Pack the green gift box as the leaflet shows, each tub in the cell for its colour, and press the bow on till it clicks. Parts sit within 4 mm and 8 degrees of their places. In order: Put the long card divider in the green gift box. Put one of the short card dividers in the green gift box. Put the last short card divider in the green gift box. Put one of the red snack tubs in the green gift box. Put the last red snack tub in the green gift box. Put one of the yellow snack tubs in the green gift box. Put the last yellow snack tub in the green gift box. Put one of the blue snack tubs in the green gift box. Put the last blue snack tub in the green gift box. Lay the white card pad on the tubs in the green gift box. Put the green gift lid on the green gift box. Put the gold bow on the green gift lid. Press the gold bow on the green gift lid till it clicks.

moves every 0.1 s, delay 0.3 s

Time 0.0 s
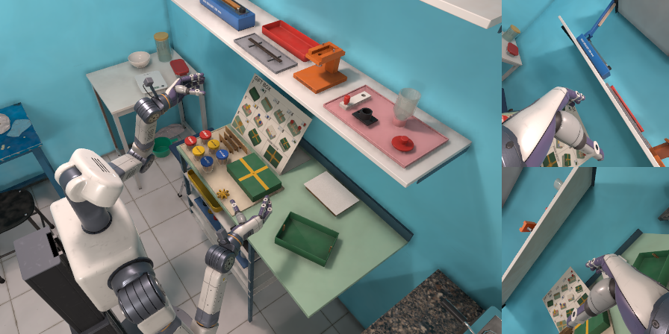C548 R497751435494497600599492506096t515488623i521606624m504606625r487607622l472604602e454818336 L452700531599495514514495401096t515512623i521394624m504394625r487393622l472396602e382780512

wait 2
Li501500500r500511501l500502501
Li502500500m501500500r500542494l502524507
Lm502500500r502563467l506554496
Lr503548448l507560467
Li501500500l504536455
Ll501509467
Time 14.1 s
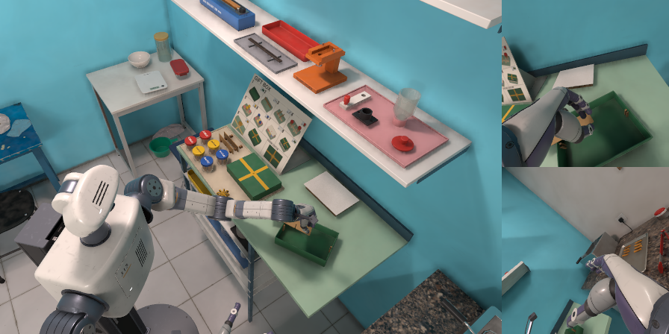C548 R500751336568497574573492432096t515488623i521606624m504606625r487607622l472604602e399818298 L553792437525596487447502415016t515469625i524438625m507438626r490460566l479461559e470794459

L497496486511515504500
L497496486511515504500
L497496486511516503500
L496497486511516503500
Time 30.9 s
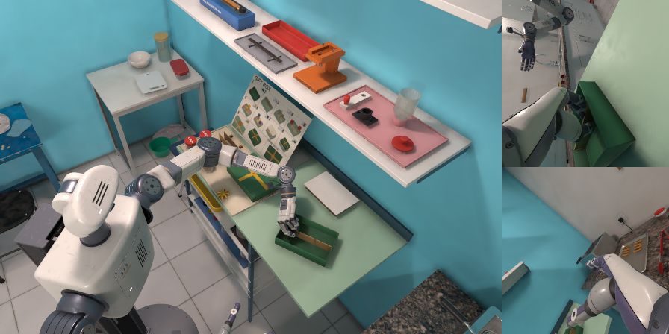C548 R500751336568497574573492432096t515488623i521606624m504606625r487607622l472604602e399818298 L542809444553576462556502583011t514466624i524440625m507439625r490459559l478460553e456760503

L482479533498486508500r500500502
L480489538497484509500r500500502l500500502
L480495538497484509500r500500502
L481499537497484509500r500500502
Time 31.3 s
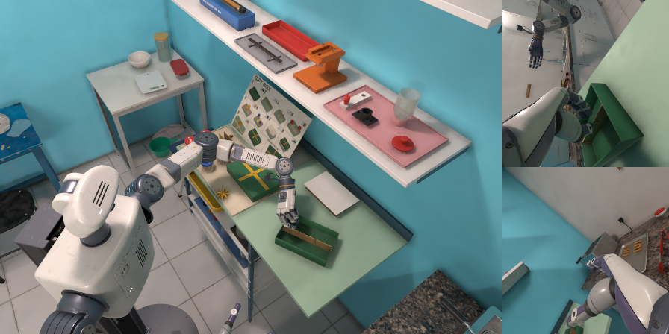C548 R500751336568497574573492432096t515488623i521606624m504606625r487607622l472604602e399818298 L540799448552578465550505586012t515466624i524440625m507439626r490459563l479461558e452755507

L482500535496484509500
L482500535496484509500r500501501
L482500534496484509500
L483500533496484509500
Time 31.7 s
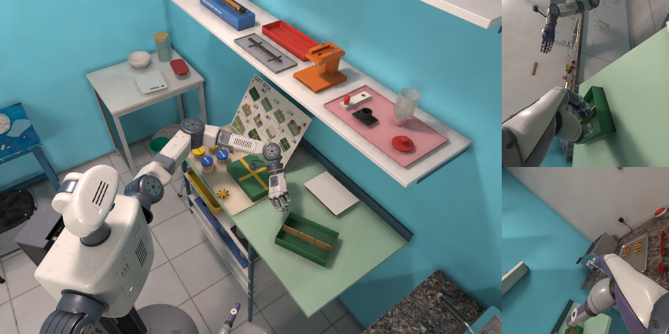C548 R500751336568497574573492432096t515488623i521606624m504606625r487607622l472604602e399818298 L531796465549583474527514595012t515466624i524440625m507439626r490459565l478461559e439744514

L484500531496484509500e482481503
L485500530496484509500e482484502
L485500530496484508500e483485501
L485501530496484508500e483488501
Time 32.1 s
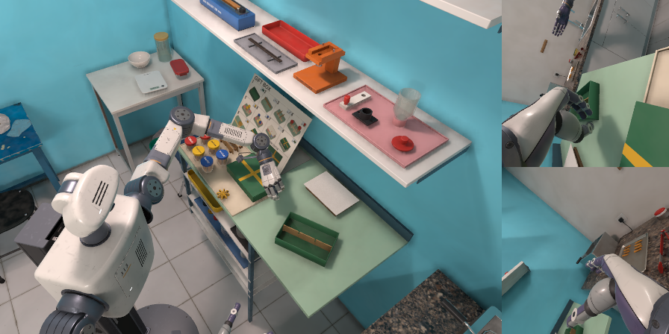C548 R500750336568497574573492432096t515488623i521606624m504606625r487607622l472604602e399818298 L523796480543588480501522598012t515466624i524440625m507439626r490460566l478461560e430733517

L485501530496484508500e481492501
L486499529496484508500e480496501
L486500528495484508500e481500501
L486500528495483508500e482500501
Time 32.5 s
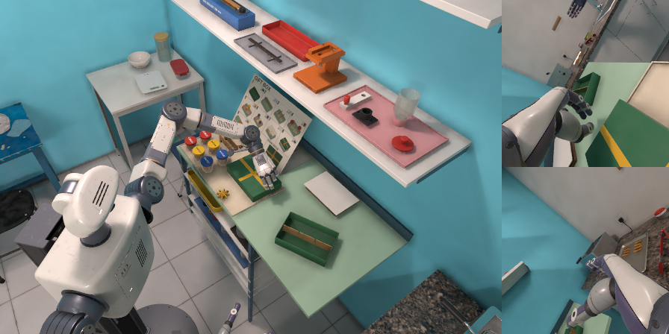C548 R500751336568497574573492432096t515488623i521606624m504606625r487607622l472604602e399818298 L516797493536592484475526593012t515466624i524440625m507439625r490460566l478461560e422727518

L486500527495483507500e483500501
L486500527495483507500e483499500
L487500527495484507500e487500500
L487501526495484507500e485500499
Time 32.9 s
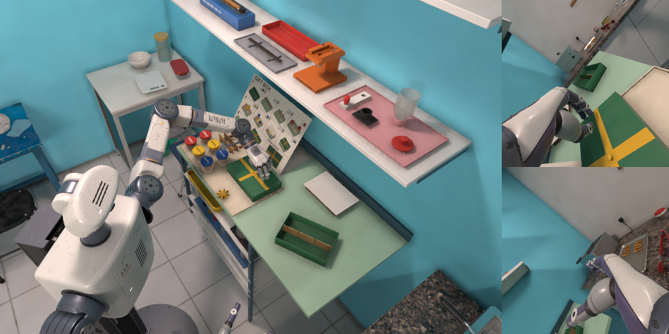C548 R500750336568497574573492432096t515488623i521606624m504606625r487607622l472604602e399818298 L510797505528595485450528582012t515466624i524440625m507439626r490460566l478461560e415726518

L487500526495483507500e484501499
L487500526495483507500e484503499
L487500526495483506500e484505499
L488500525495484506500e486506499
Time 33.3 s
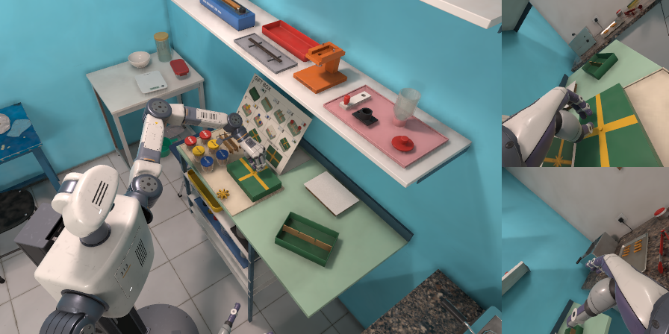C548 R500751336568497574573492432096t515488623i521606624m504606625r487607622l472604602e399818298 L504797517522596484429527565012t515466624i524440625m507439625r490460566l478461560e408726518

L488500526495483506500e486507499
L487500526495483505500e487506499
L487501525495483505500e488502498
L487500525494483505500e489503498
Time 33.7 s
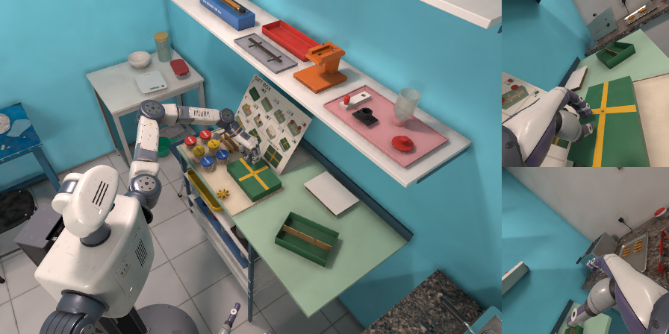C548 R500751336568497574573492432096t515488623i521606624m504606625r487607622l472604602e399818298 L498797528517597481413524542012t515466624i524440625m507439626r490460566l478461560e402728518

L488500524494483504500e489504498
L487500524495482504500e488504498
L487501524495483504500e490503498
L488500524495483503500e491503498
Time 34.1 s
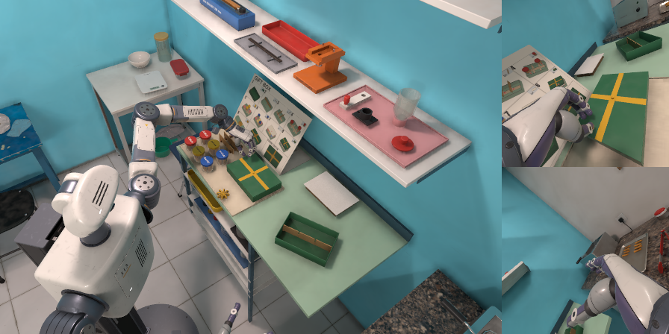C548 R500750336568497574573492432096t515488623i521606624m504606625r487607622l472604602e399818298 L493797539515596477403519517012t515466624i524440625m507439625r490460566l479461560e397730518

L488500523495483503500e491504498
L488501523495483503500e491502497
L488501524495482503500e495500499
L488501523495483504500e497498499
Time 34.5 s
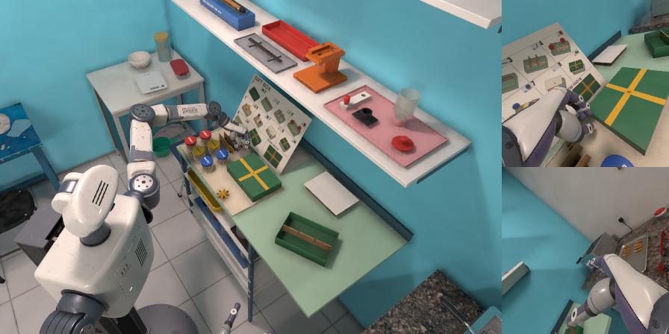C548 R500750336568497574573492432096t515488623i521606624m504606625r487607622l472604602e398818298 L488797549516595473402514490012t515466624i524440625m507439626r490460566l479461560e392732517

L488502523495483504500e499495499
L489504521495484504500e501493499
L490507518496487503500
L494510512498491502500
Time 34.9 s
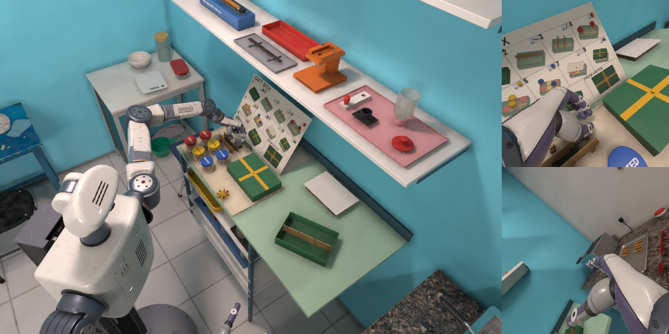C548 R500750336568497574573492432096t515488623i521606624m504606625r487607622l472604602e399818298 L482797559519594471407507464012t515466624i524440625m507439625r490460566l479461560e390732516

L496509507499495501500e501505501
L498505503499498501500e500504500
Le500502500
hold
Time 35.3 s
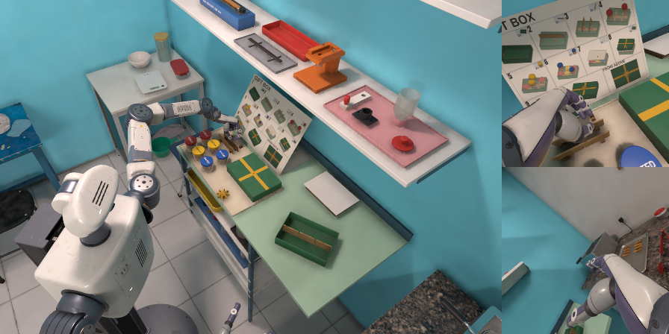C548 R500751336568497574573492432096t515488623i521606624m504606625r487607622l472604602e399818298 L479800566521593469415501447012t515466624i524440625m507439626r490460566l479461560e391731516

hold
L501507499
L501514499
L501517500
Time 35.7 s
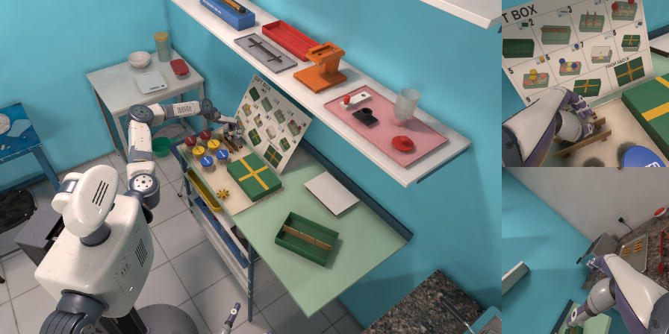C548 R500751336568497574573492432096t515488623i521606624m504606625r487607622l472604602e398818298 L478801567521593468416500445012t515466624i524440625m507439626r490460566l479461560e391732517

L500515501
L500509500
hold
hold
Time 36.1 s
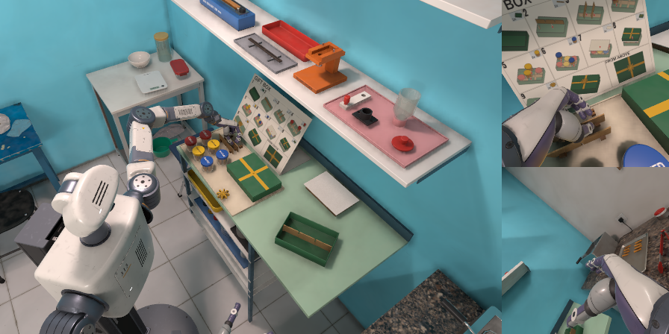C548 R500751336568497574573492432096t515488623i521606624m504606625r487607622l472604602e398818298 L478807567521593468416500445012t515466624i524440625m507439625r490460566l478461560e392735517

Lt500496500i500504500m500506500
hold
Lt500496500i500504500m500506499
Lt500496500i500505500m500506499
Lt500496500m500504500
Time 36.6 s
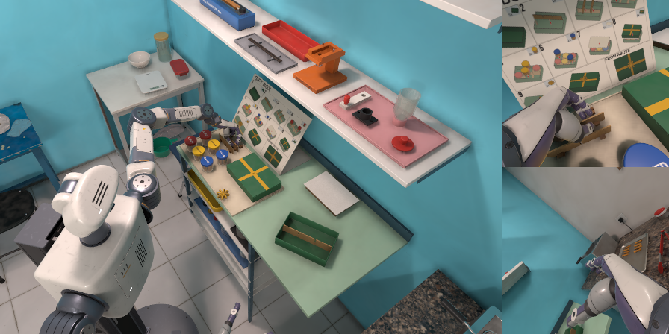C548 R500751336568497574573492432096t515488623i521606624m504606625r487607622l472604602e398818298 L478808567521593468416500445010t515466624i524441625m507441626r490460566l479461560e393736517

Lt500501500i500504500m499500500
Lt500496498i499501499m499501498r500500499l500499499
Lt501492497i499501499m499503498r500500497l501500497
Ll501499497
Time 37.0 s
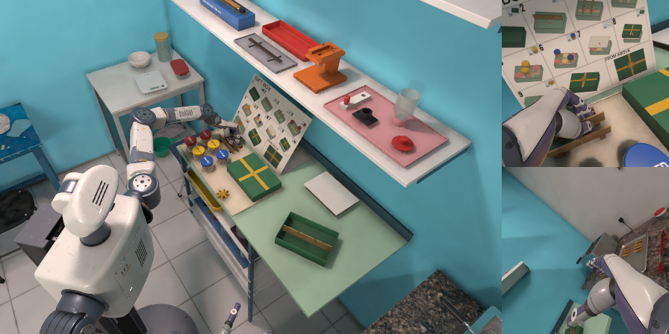C548 R500751336568497574573492432096t515488623i521606624m504606625r487607622l472604602e398818298 L478808567521593468416500445000t515462625i524446626m507447626r490460566l479461560e392736517

Li499502499r500500497
Li499503499m500504499r500500497l500500498
Lt500495499r500500497l500500498
Lm500504498r500500497l500500498
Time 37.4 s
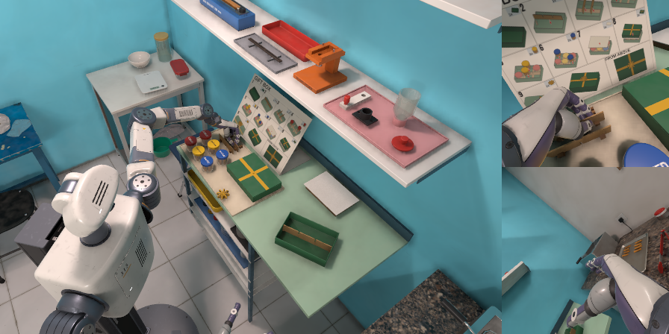C548 R500751336568497574573492432096t515488623i521606624m504606625r487607622l472604602e398818298 L478808567521593468416500445000t515461624i524446625m506447625r490460564l479461557e392736517

L500498500
L500488500t501494498i500502499r500499498l500499498
L501476498
L506469488501503500500
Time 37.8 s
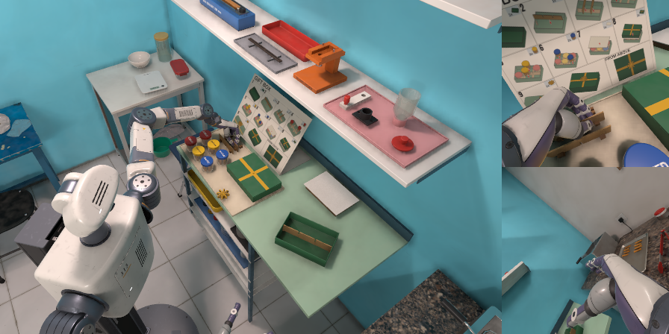C548 R500751336568497574573492432096t515488623i521606624m504606625r487607622l472604602e398818298 L478808567521593468416500445000t515461624i523447625m506447625r490460560l479460554e392736517

L512469476501506500500t500494498r499499499l500499499
L518476464500508500500
L522487457500510500500
L524495453500511500500
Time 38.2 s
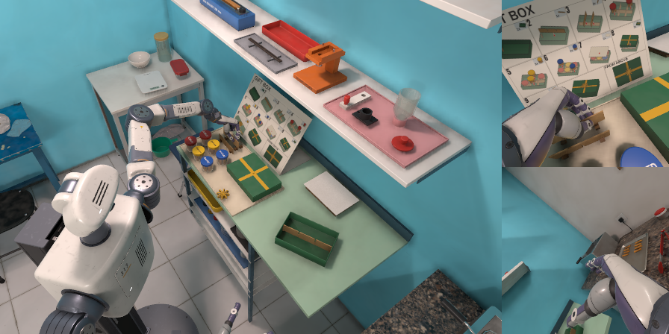C548 R500750336568497574573492432096t515488623i521606624m504606625r487607622l472604602e398818298 L479800565520593469416500446000t515461624i524446625m506448625r491459558l478459553e391731516

L525499453500512500500
L525500453500512500500e510493501
L525500453501511500500
L524500452501511500500
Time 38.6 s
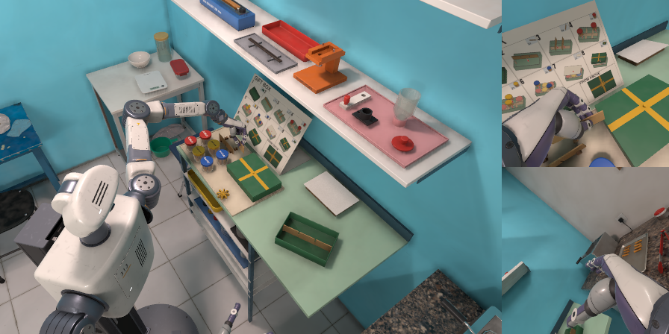C548 R500751336568497574573492432096t515488623i521606624m504606625r487607622l472604602e398818299 L488793547515593467409500459000t515461624i524446625m506448625r490459558l478459552e390726516

L524499452500512499500
L524500452500512500500
L525500453500511500500
L525500452500511500500
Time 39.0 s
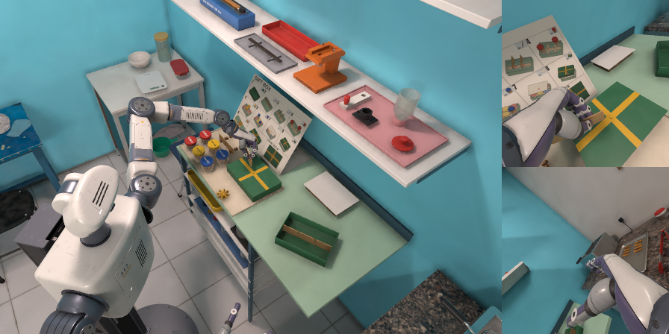C548 R500751336568497574573492432096t515488623i521606624m504606625r487607622l472604602e399818299 L498793527509594466403501475000t515461624i524446625m506448625r490459558l478459552e395723516

L524500452501512500500
L524500451501512500500
L525500452500511500500
L524500453500511500500
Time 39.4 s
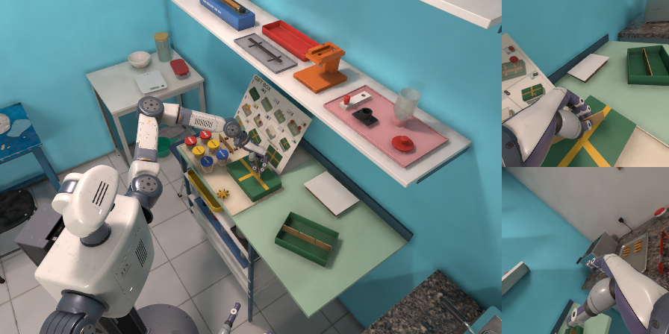C548 R500751336568497574573492432096t515488623i521606624m504606625r487607622l472604602e399818299 L508793507504594466400501491000t515461624i524446625m506448625r490459558l478459552e404724518

L525500452501512500500
L525500452501512499500
L524500452500511499500
L524500452500511500500
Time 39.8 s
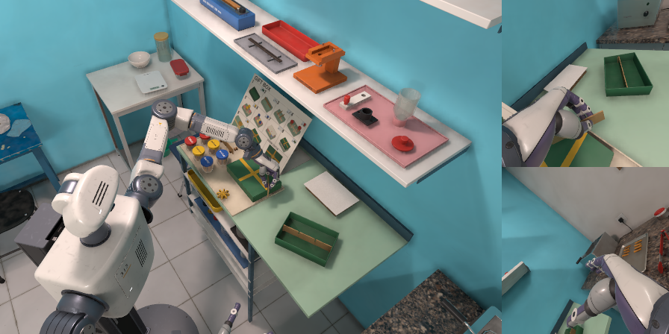C548 R500751336568497574573492432096t515488623i521606624m504606625r487607622l472604602e399818298 L518793486497594466400500509000t515461624i524446625m506448625r490459558l478459552e417728518

L524499453501511500500
L525500452501512500500
L524501452501511500500
L523502454501510500500
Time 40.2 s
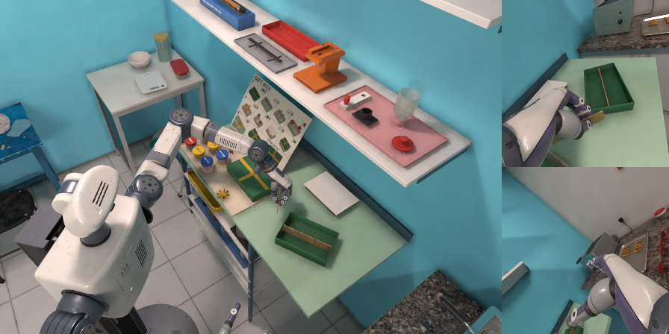C548 R500751336568497574573492432096t515488623i521606624m504606625r487607622l472604602e399818299 L528793465492594468403501526000t515461624i524446625m506448625r490459558l478459552e433737516

L520504459501510500500
L515507469500508499500e527510483
L510509481500504499500
L505506492t499494498r500499500
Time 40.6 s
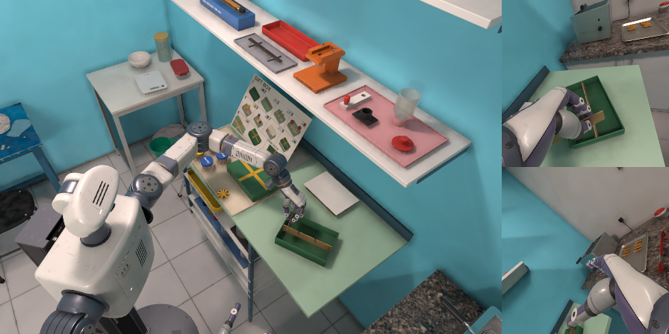C548 R500751336568497574573492432096t515488623i521606624m504606625r487607622l472604602e399818299 L538793445487595472409500541000t515461624i524446625m506448625r490459558l478459552e451748509

L501502497500501500500
hold
hold
L499500501499502496500
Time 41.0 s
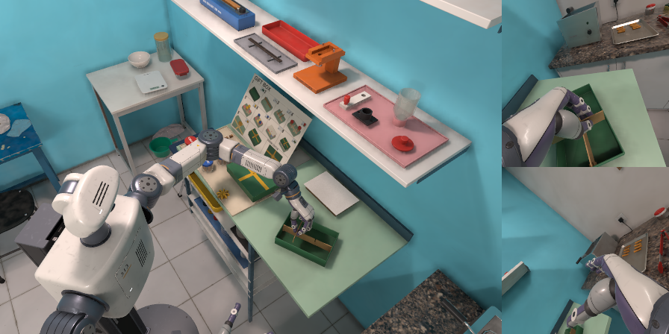C548 R500751336568497574573492432096t515488623i521606624m504606625r487607622l472604602e399818298 L543796435485595473412500548000t515461624i524446625m506448625r490458557l478459552e459751503

L498500501498504493500
L498503501498503495500
L499506500
L501506500
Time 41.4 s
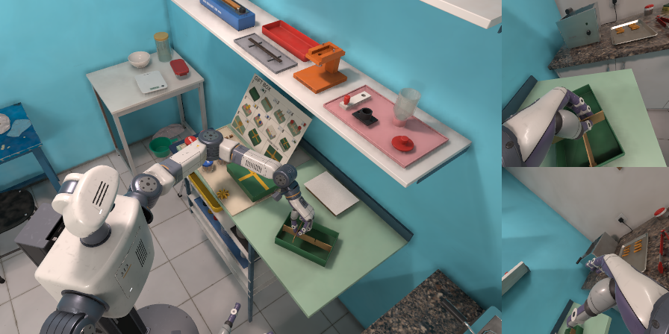C548 R500751336568497574573492432096t515488623i521606624m504606625r487607622l472604602e399818298 L543796435486595473413502550000t515461624i524446625m506448625r490458558l478459552e459751504

L500505499
L499504498499500500500
hold
L500502500497500501500
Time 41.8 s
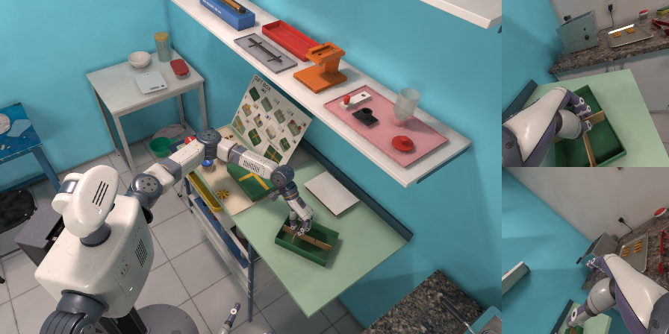C548 R500751336568497574573492432096t515488623i521606624m504606625r487607622l472604602e399818298 L543798436490595471415507552000t515461624i524446625m506448625r490458558l478459552e457752505

L501503501496500502500
L502505502496500502500
L501507502497500502500
L500509501
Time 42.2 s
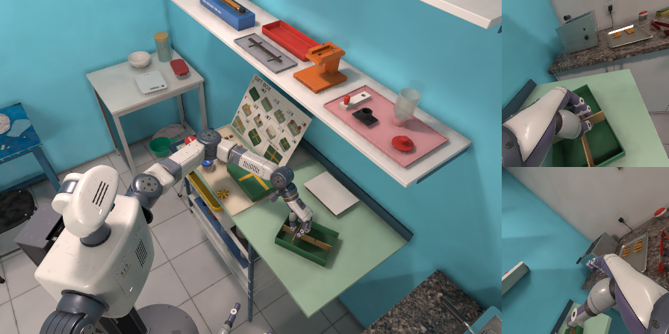C548 R500750336568497574573492432096t515488623i521606624m504606625r487607622l472604602e399818298 L542799435489595469415507552000t515461624i524446625m506448625r490458558l478459552e457752505

L500509500
L500509500
L500509500
L500509500
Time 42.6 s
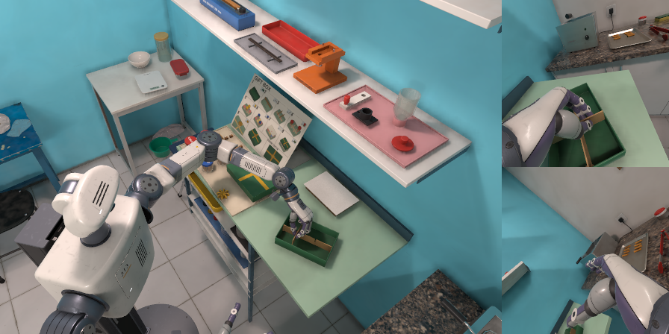C548 R500751336568497574573492432096t515488623i521606624m504606625r487607622l472604602e399818298 L543802436487593465415507552000t515461624i524446625m506448625r490458558l478459552e457754504

L500509500
L500509500
L500507500
L500504500
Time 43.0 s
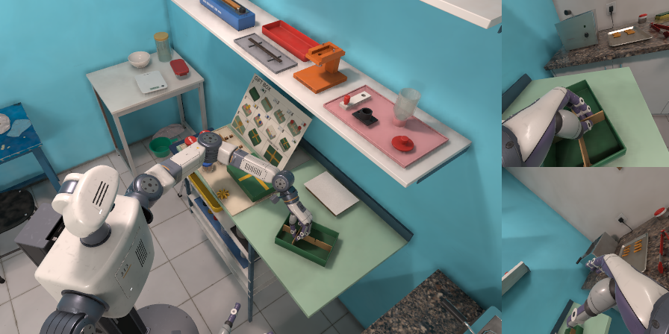C548 R500751336568497574573492432096t515488623i521606624m504606625r487607622l472604602e399818298 L543806436487593465415507552000t515461624i524446625m506448625r490458558l478459552e457755504

hold
hold
Lt499496499i499502500m500503499
Lt500499500i500501500m500501500
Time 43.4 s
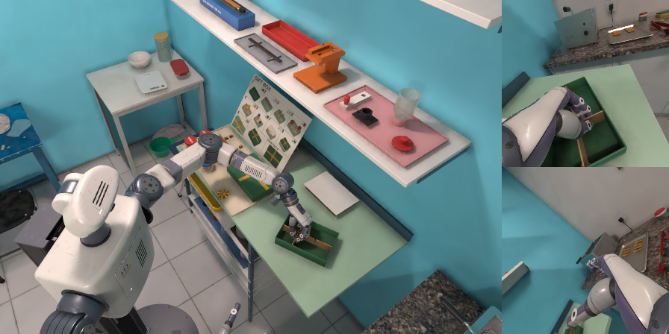C548 R500751336568497574573492432096t515488623i521606624m504606625r487607622l472604602e399818298 L543809436487593465415507552000t515461624i524446625m506448625r490458558l478459552e457756503

Lt500501500i500499500m500499500
Lt500503500i500496500m500497500
Lt500505500i500495500m500495500
hold
Lt500502500i500497500m500495500r500502503l500500502
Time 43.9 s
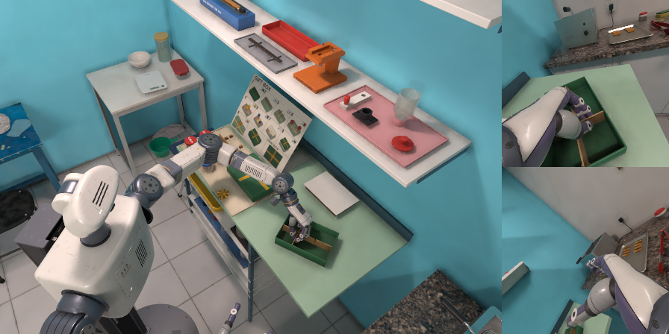C548 R500751336568497574573492432096t515488623i521606624m504606625r487607622l472604602e399818298 L543809436487593465415507552002t515462624i524445625m506447625r490458558l478459552e457756503

Lr500503504l501502505
L500497501r500501506l500501504
L499486502500499500500
L497474506500498500500t500501500r500499503l500500502
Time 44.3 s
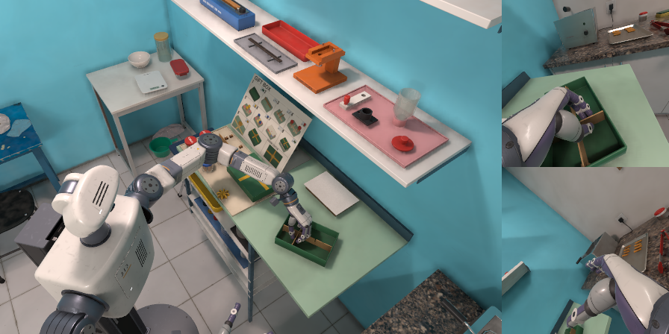C548 R500751336568497574573492432096t515488623i521606624m504606625r487607622l472604602e399818298 L543809436487593465415507552011t515466624i524441625m506441625r490459559l478459553e457756503

L488471520500495500500r500500502
L479476536500491501500r500500502
L474485545500489501500l500500501
L472493549500488501500
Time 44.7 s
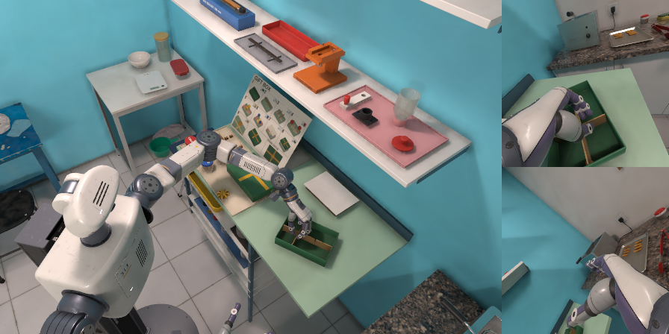C548 R500751336568497574573492432096t515488623i521606624m504606625r487607622l472604602e399818298 L542801438488593465414507550012t515467624i524440625m506439625r490460565l478460557e456754505

L472498549499488501500
L473500548499488501500l501501501
L472501548500488501500
L472501549500488501500
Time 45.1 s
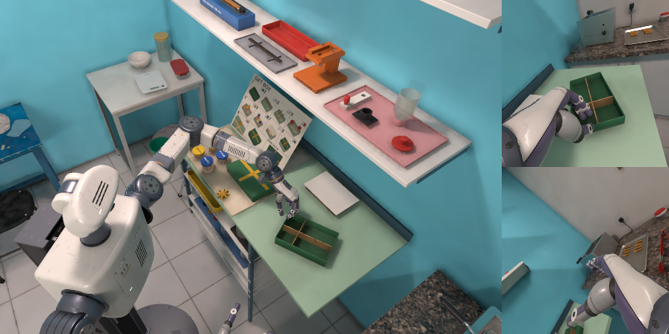C548 R500750336568497574573492432096t515488623i521606624m504606625r487607622l472604602e399818298 L531796457493593464406506535013t515467624i524440625m506439625r490460566l478460559e440743514

L472501549500487501500e464477502
L473501548500488501500e466481500
L473501549500488501500e467485499
L472501550500488502500e469486497
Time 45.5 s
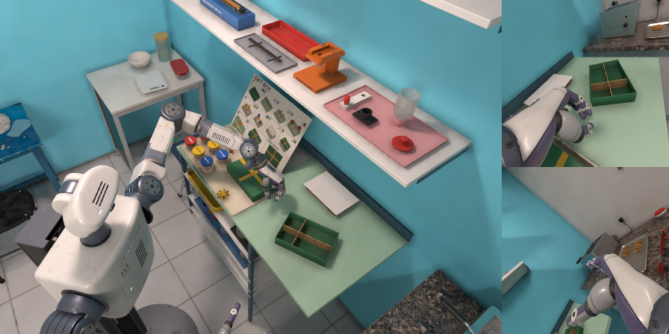C548 R500750336568497574573492432096t515488623i521606624m504606625r487607622l472604602e399818298 L519796478499593462402506517013t515467624i524440625m506439625r490460566l479461559e422729518

L472500548500488501500e470491497
L472501548500488501500e472493496
L473501548500487501500e474496496
L472501549500487501500e477499496
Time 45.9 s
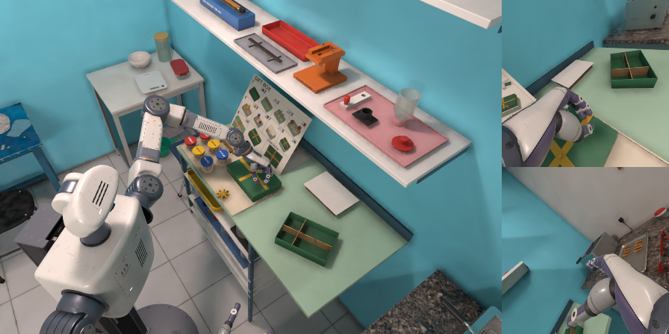C548 R500751336568497574573492432096t515488623i521606624m504606625r487607622l472604602e399818298 L508796499504593462400504499013t515467624i524440625m506439625r490460566l479461559e408722518

L473500549500488501500e480499496
L472501549500488501500
L472501548500488501500e480506496
L473501548500488501500e482510497
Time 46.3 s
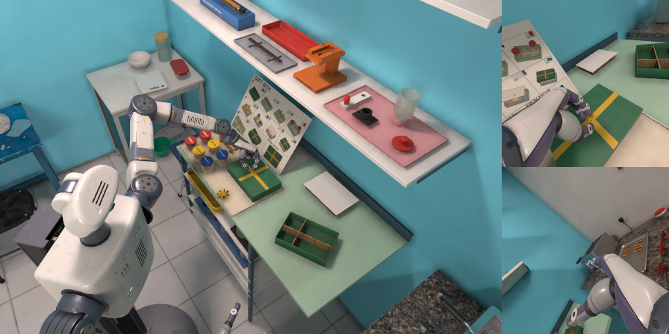C548 R500751336568497574573492432096t515488623i521606624m504606625r487607622l472604602e399818298 L496797520510592463402503480013t515467624i524440625m506439625r490460566l479461559e396720516

L472501549500487501500
L473502548500487501500
L474503545500488501500e491512499
L476505542500489501500e493516500
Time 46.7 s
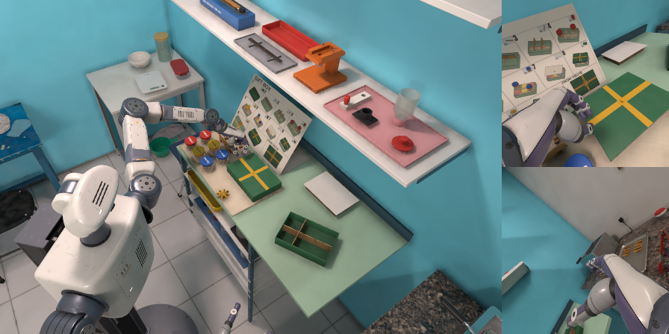C548 R500750336568497574573492432096t515488623i521606624m504606625r487607622l472604602e399818298 L485797541516592465407502463013t515467624i524440625m506439625r490460566l479461559e388723515

L482509532500492501500e499511501
L489511520500495501500e503507502
L496507509e502504501
Le500502500
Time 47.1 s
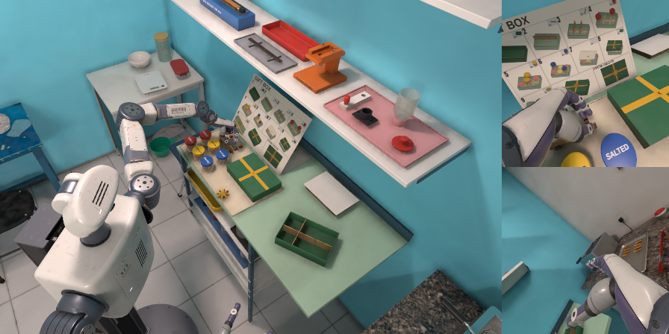C548 R500751336568497574573492432096t515488623i521606624m504606625r487607622l472604602e399818298 L474799560521592468415500447013t515467624i524440625m506439625r490460566l479461559e384728514

hold
hold
L500507499
L500515499
